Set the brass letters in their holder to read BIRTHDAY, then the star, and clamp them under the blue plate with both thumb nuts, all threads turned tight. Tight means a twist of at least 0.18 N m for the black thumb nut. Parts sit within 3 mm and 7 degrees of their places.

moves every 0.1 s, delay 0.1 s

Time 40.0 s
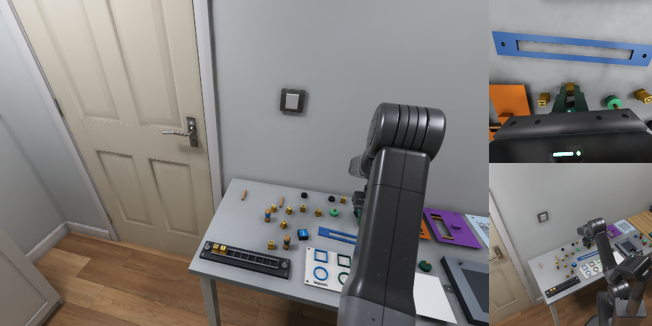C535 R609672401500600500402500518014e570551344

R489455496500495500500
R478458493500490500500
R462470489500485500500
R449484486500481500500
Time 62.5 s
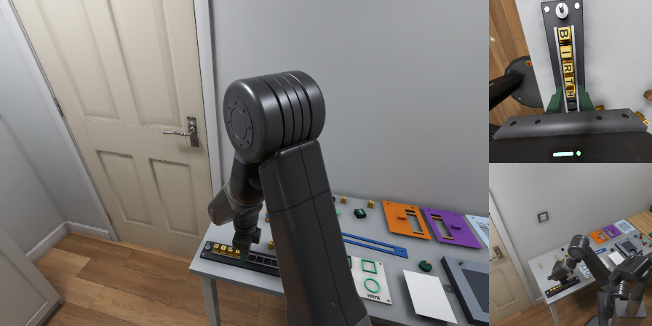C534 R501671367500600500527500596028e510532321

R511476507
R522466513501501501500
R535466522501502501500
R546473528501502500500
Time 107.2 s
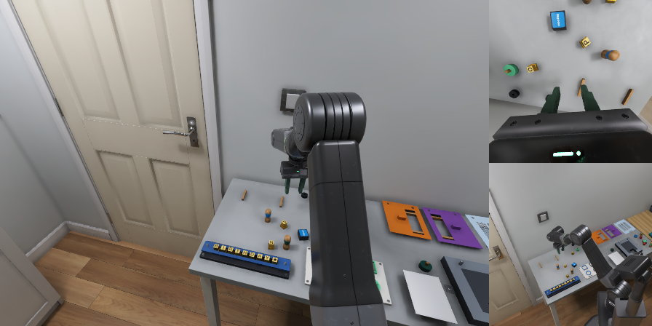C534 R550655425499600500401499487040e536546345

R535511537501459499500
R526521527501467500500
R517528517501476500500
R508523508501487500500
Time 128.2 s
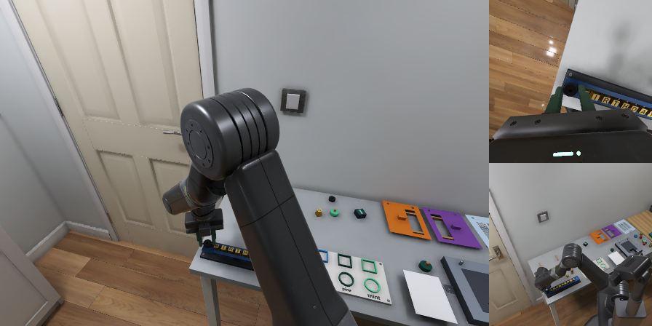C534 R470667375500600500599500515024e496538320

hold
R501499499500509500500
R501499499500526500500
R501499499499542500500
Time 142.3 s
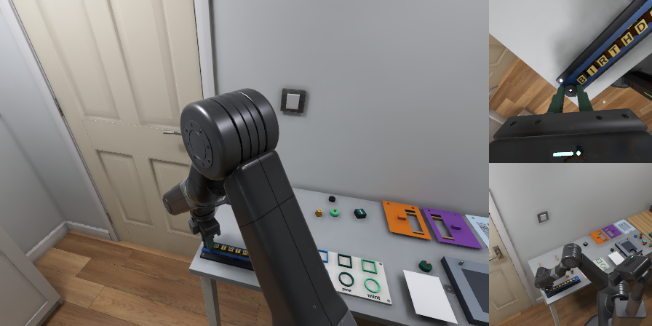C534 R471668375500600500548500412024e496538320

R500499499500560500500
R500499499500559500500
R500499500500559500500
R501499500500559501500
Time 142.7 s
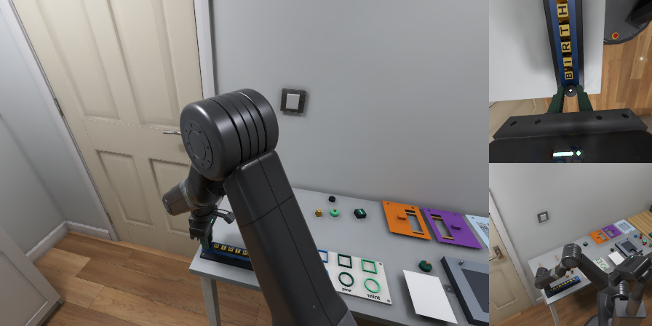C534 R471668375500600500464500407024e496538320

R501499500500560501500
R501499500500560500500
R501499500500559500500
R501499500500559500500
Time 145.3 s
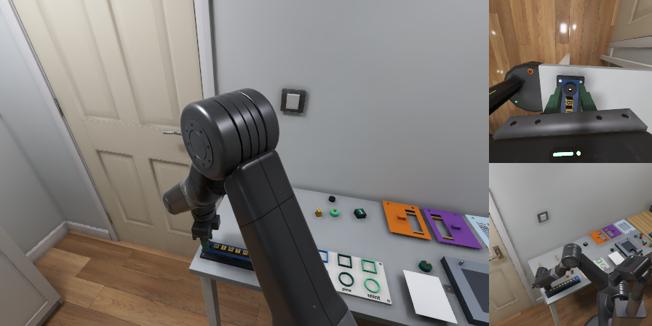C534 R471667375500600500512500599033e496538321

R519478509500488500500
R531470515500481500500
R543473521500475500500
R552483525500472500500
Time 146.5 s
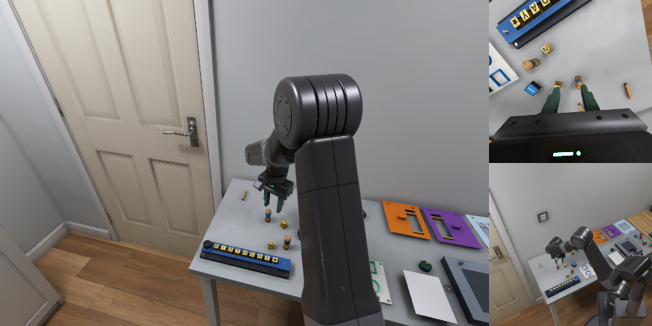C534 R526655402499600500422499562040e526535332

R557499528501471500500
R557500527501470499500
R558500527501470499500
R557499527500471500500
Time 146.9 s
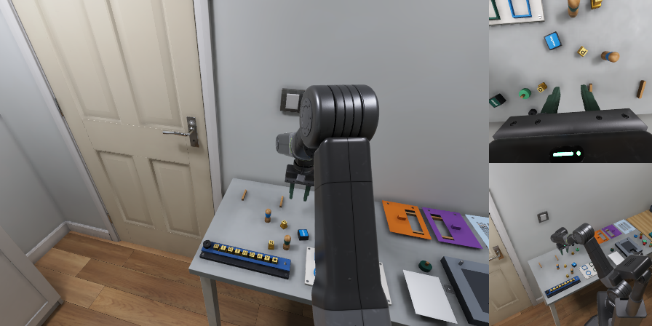C534 R553655416500600500402500518040e538541341

R557499528500471500500
R556500527501471500500
R554504525501471499500
R549510523501472499500
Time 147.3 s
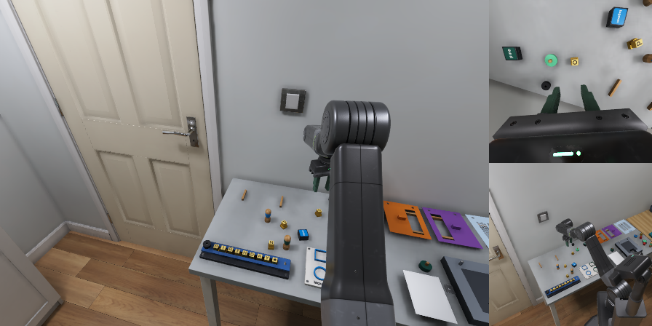C535 R575655427499600500402499481040e550551350

R536521517500478500500
R524528511500484500500
R512524505501491499500
R504514501501496499500
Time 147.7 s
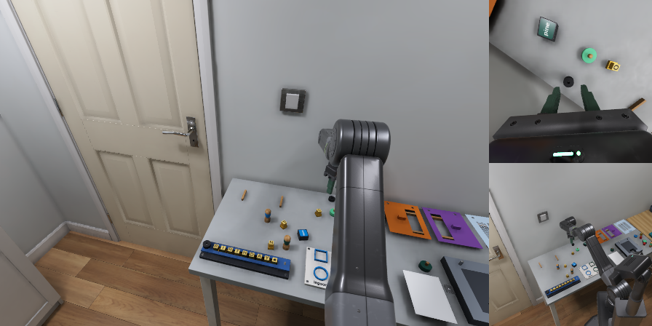C535 R592665435499600499415499448040e559564358

R500505499
hold
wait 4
R499498498
R499498497
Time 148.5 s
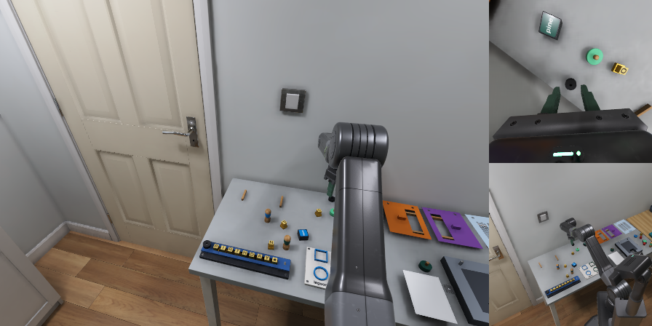C535 R592668435500600500415500447040e560567359

hold
hold
hold
R500503500500498500500
R500507500500496500500
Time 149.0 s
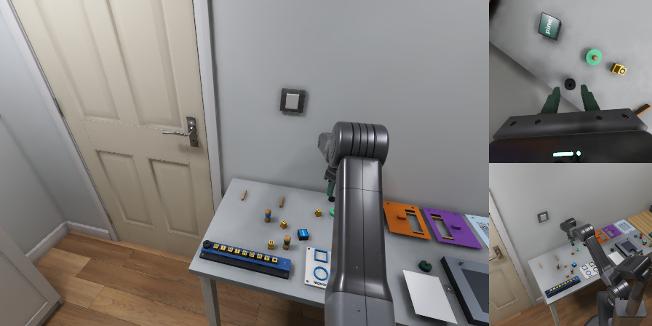C535 R592667435500600500415500447040e560566359

R500512500500496500500
R500514500501497500500
R500513499
R500509499500499500460
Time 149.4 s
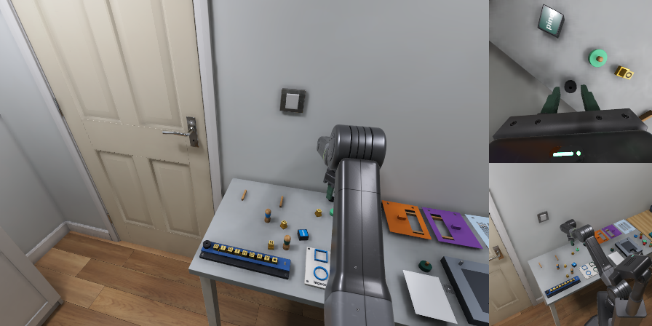C535 R592672435500600500418500442040e560569360

R500504499
R500501499
hold
hold
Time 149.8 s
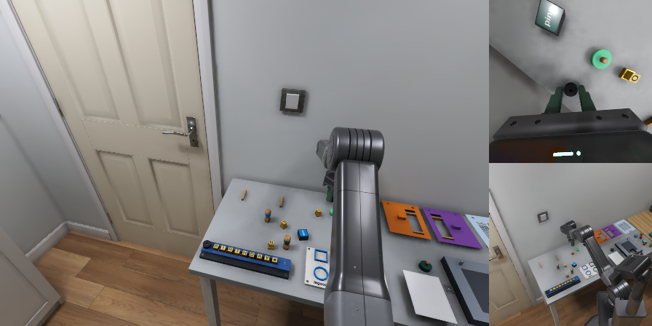C535 R592675436500600500419500442031e560571361

hold
R500498498
R500494498
R500488499
R499475499
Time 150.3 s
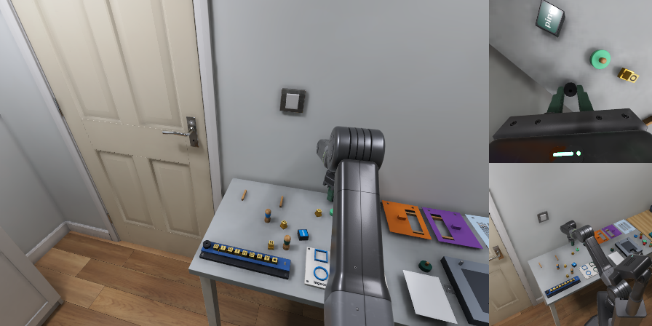C535 R592674435500600500419500442025e560570361

R498462497500497500500
R493455489500488500500
R486458480500478500500
R476470468500468500500
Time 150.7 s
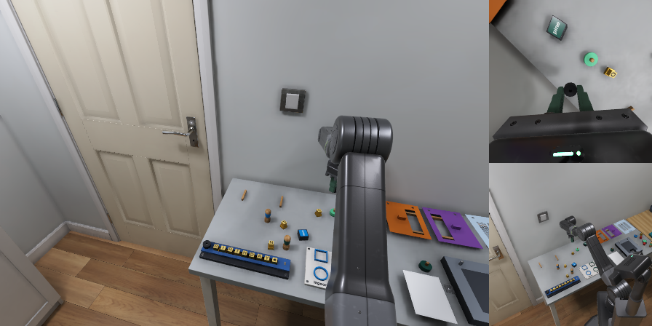C535 R590658433500600500426500432025e559562356

R468484458500460500500
R463493451500455500500
R460497448500454500500
R460499447500454501500
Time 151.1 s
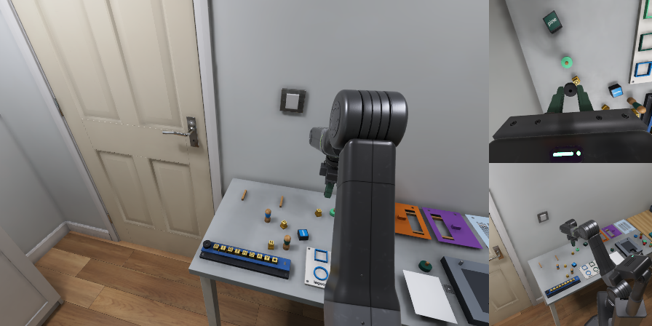C535 R576652415500600501477501403025e551544343

R460499447499454501500
R460499448499454500500
R460499448500454500500
R460499447500454500500
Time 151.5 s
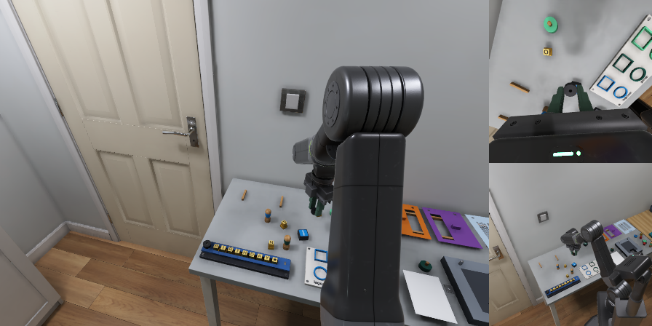C534 R559652393500600500544500410025e543532329

R461500447500454500500
R461503448499454500500
R462508450499455501500
R467519457500458501500
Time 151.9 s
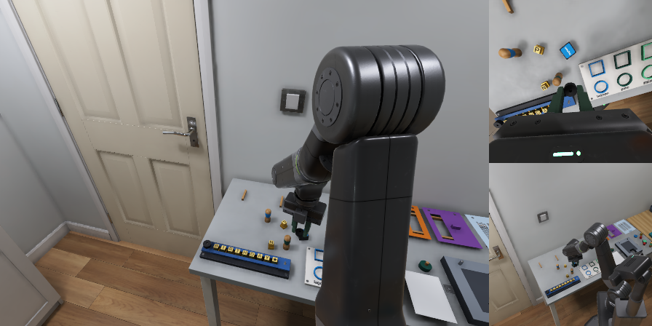C534 R542653371501600500591499458025e535523315

R474527465500464501500
R484524478499476500500
R493515489500487500500
R498506496
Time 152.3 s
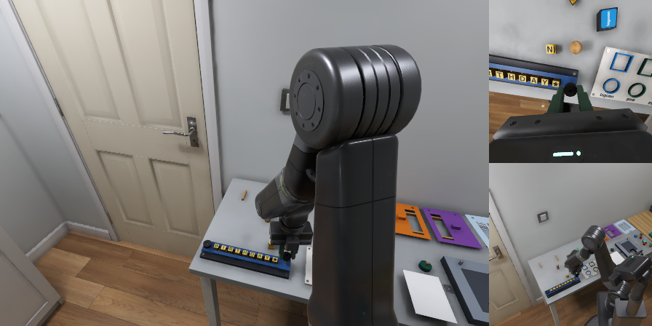C534 R532663359501600500600499502025e529523313

R500501498500498501500
hold
R500500500500500500500
hold
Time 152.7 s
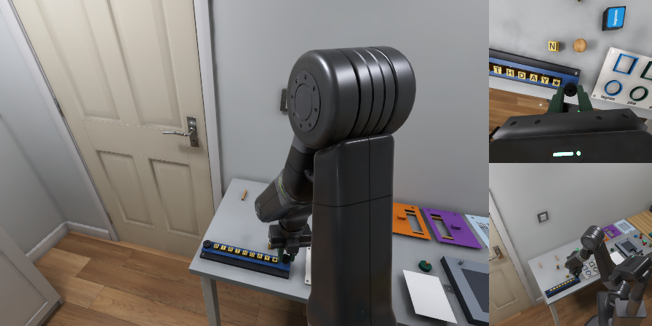C534 R532664358500600500600500506025e528524314

hold
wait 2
R501500500
R502500500
hold
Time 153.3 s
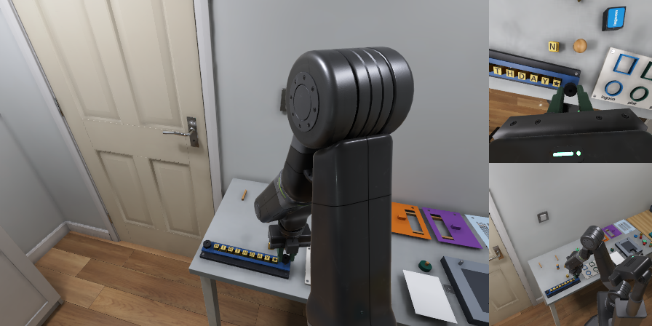C534 R532664358500600500600500506025e528524314

R501500499
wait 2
R500501499
R500502499
R501503499
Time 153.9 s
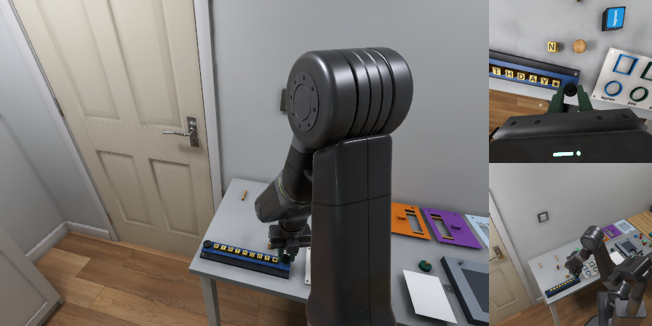C534 R532664358500600500600500506025e528524315

R501503499
R501503499
R500504499
R500504499
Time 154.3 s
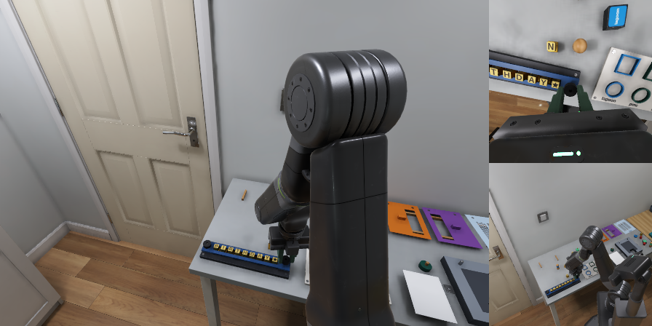C534 R532666358500600500600500506025e527525316

R500503499500503500500
R501501499500517500500
R500500499500534500500
R500500499500548500500
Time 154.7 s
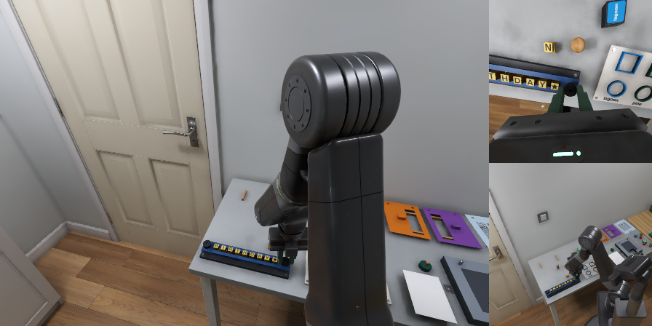C534 R532667358500600500600500495024e527526317

R500500499500555500500
R500500499500558500500
R500500499500559500500
R501500499500559500500
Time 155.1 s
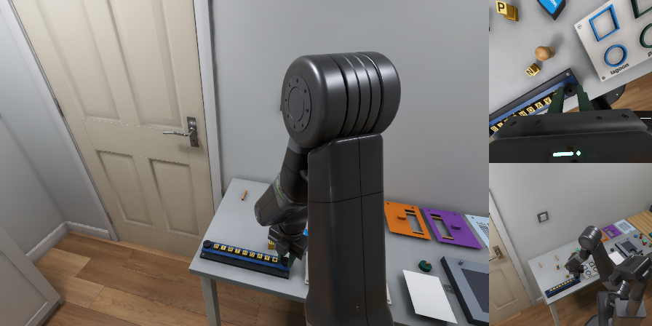C534 R532667358500600500569500427024e527526317

R501500499500560500500
R501500499500560500500
R501500499500559500500
R501500498500559500500
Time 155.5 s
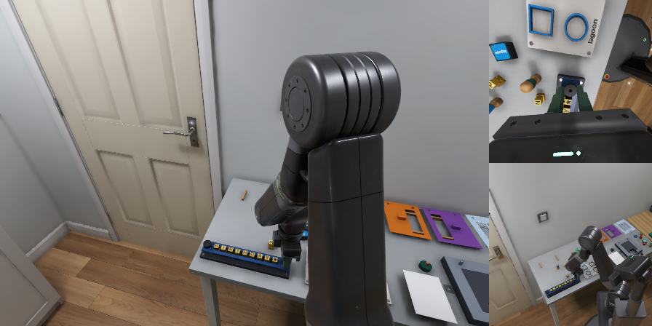C534 R532667358500600501488501401024e527526317

R500500498500559500500
R500500498500560500500
R500500498500560500500
R500500498500559501500
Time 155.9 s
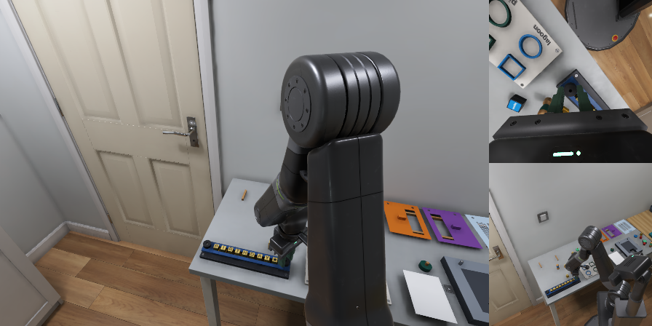C534 R532667358500600501422501437024e527526317

R500500498500559501500
R500500498499560500500
R500500498499560501500
R500500498500559501500
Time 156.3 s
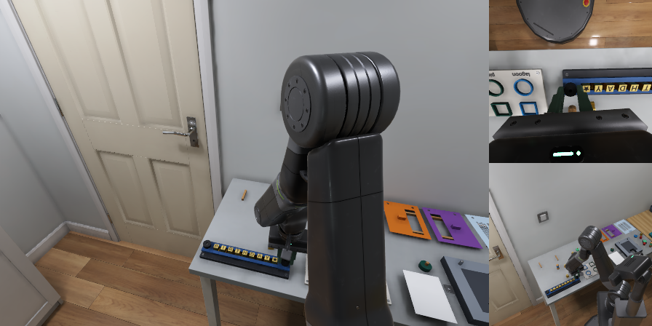C534 R532667359500600501405500530024e527526317

R500500498500559500500
R500500498500559500500
R500500498500559501500
R500500498500560501500
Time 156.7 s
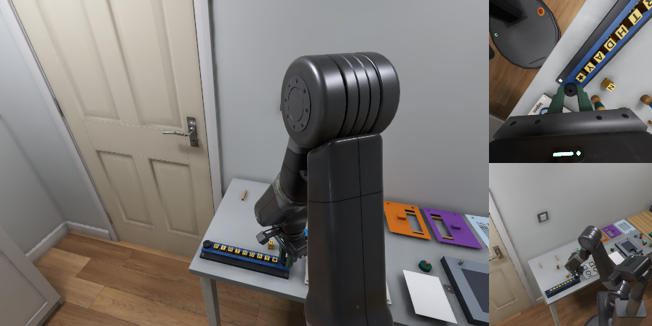C534 R532667358500600500452500588024e527526317

R500500499500560500500
R500500499500559500500
R500500499500557500500
R500500499500550500500
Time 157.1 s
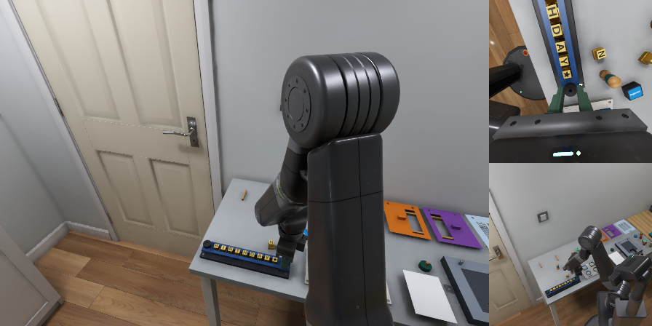C534 R532667358500600500547500588024e527526318

R500500499500539500500
R500499499500522500500
hold
hold
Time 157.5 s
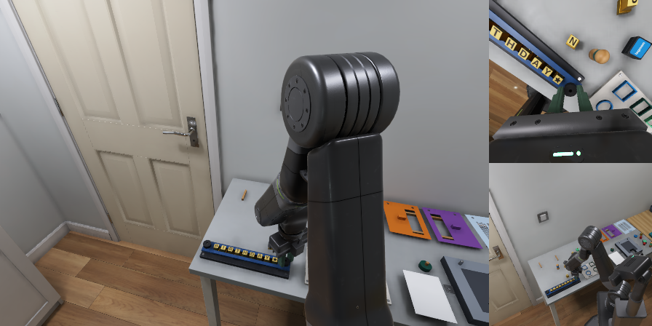C534 R532667358500600500587500549024e527526318

hold
R500499499500500500510
R500499499500500500509
hold
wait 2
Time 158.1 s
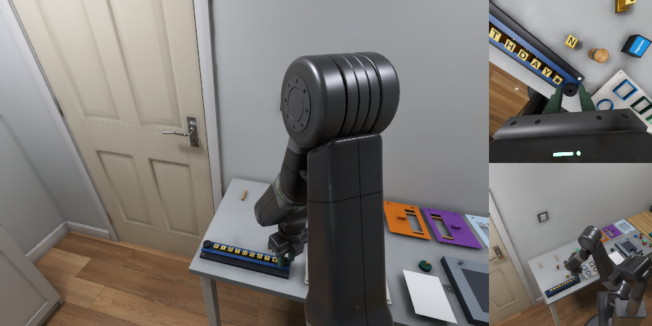C534 R532667358500600500587500549034e527526317

hold
R501500499500491500500
R501499499500474500500
R500499499500458501500
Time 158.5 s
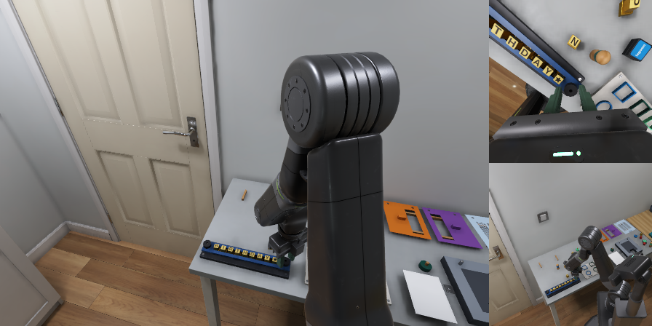C534 R532667358500600500582500557033e527526317

R500499499500447501500
R500499500501442500500
R501499500501440500500
R501499499500439500500
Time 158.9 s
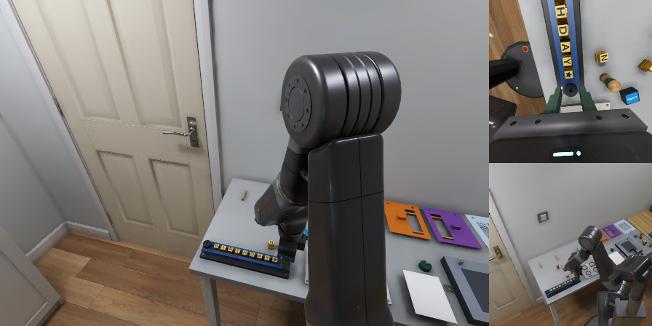C534 R532667358500600500528500596033e527526317

R501499499500439500500
R500500499500440500500
R500500499500440500500
R500500499500439500500
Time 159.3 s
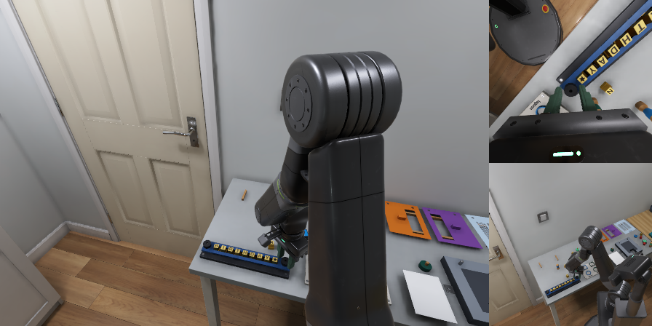C534 R532667358500600501443499582033e527526317

R501499499500439500500
R501499499500440500500
R501499500500440500500
R500500500500440500500
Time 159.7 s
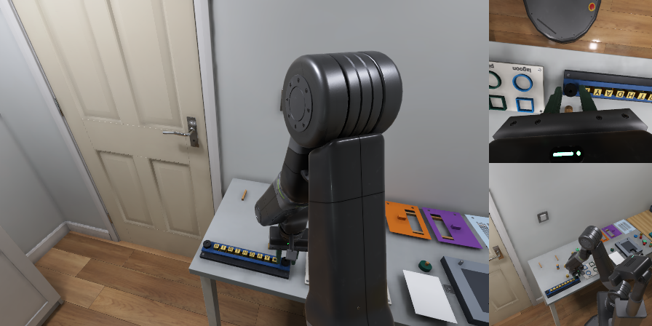C534 R532667358500600500400500496033e527525317

R500500499500439500500
R500500499500439500500
R501499499500440500500
R501499499501440500500
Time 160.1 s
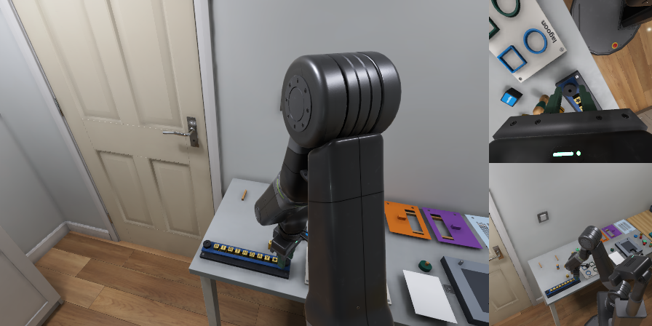C534 R532667358500600500432500427033e527526317

R501499499501439500500
R500500499500439500500
R500500500500440500500
R501500500500440500500
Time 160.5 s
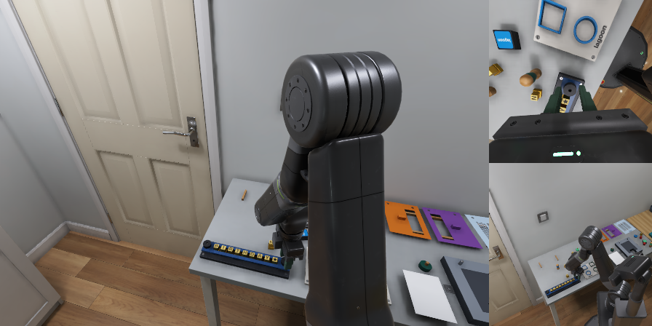C534 R532667358500600500526500403033e527526317

R501499499500439500500
R501499499500445500500
R500500499500454500500
R500500499500469500467
